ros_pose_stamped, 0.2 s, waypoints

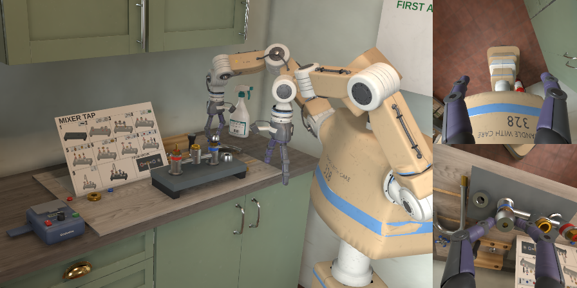R 319 -615 198, 0 0 -100, 76 65 0, 35, tips 0 -26 146, 0 26 146. L 284 -32 307, 0 0 -100, 0 -100 0, 126, tips 0 75 146, 0 -74 147. Base. Camera 783 1176 864, -24 -90 -35, -97 24 6
right_pose: {position: {x: 0.3188, y: -0.6153, z: 0.1978}, orientation: {x: -0.419, y: -0.908, z: 0.000, w: 0.001}}
right_gripper: {position: 0.0353}
right_thumb: {thumb_x: 0.0000, thumb_y: -0.0259, thumb_z: 0.1456}
right_index: {index_x: 0.0000, index_y: 0.0260, index_z: 0.1465}
left_pose: {position: {x: 0.2836, y: -0.0319, z: 0.3069}, orientation: {x: -1.000, y: 0.000, z: 0.001, w: 0.001}}
left_gripper: {position: 0.1261}
left_thumb: {thumb_x: 0.0000, thumb_y: 0.0746, thumb_z: 0.1460}
left_index: {index_x: 0.0000, index_y: -0.0741, index_z: 0.1465}
base: {forward: 0.0000, left: 0.0000, turn_left: 0.000}

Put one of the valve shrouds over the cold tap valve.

right_pose: {position: {x: 0.3185, y: -0.6152, z: 0.1919}, orientation: {x: -0.419, y: -0.908, z: 0.000, w: 0.001}}
right_gripper: {position: 0.0206}
right_thumb: {thumb_x: 0.0000, thumb_y: -0.0133, thumb_z: 0.1412}
right_index: {index_x: 0.0000, index_y: 0.0058, index_z: 0.1404}
left_pose: {position: {x: 0.2836, y: -0.0318, z: 0.3068}, orientation: {x: -1.000, y: 0.000, z: 0.001, w: 0.001}}
base: {forward: 0.0000, left: 0.0002, turn_left: 0.000}
